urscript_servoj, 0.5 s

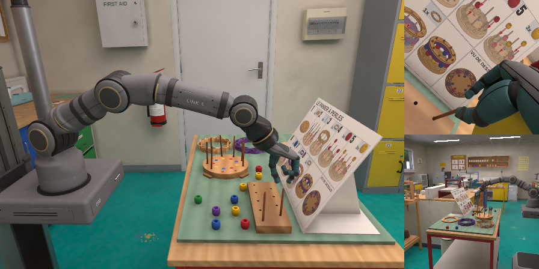R joints 15 54 12 52 -5 38 -8, 697 -68 143, 0 1 -100, 100 1 0, 8, tips 12 24 104, 13 54 106, 5 37 62. Torso joints 530. Base. Camera 538 -707 495, -7 94 -33, 100 6 -3
servoj([0.2559, 0.9399, 0.2127, 0.9058, -0.0817, 0.6709, -0.1455])
rq_move(229)
set_thumb([0.012, 0.024, 0.104])
set_index([0.013, 0.054, 0.106])
set_middle([0.005, 0.037, 0.062])
set_torso([0.530])
set_base([0.000, 0.000, 0.0000])

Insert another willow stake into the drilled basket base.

servoj([0.2722, 0.9997, 0.2148, 0.9086, -0.0789, 0.6076, -0.1713])
set_thumb([0.013, 0.025, 0.105])
set_index([0.012, 0.054, 0.106])
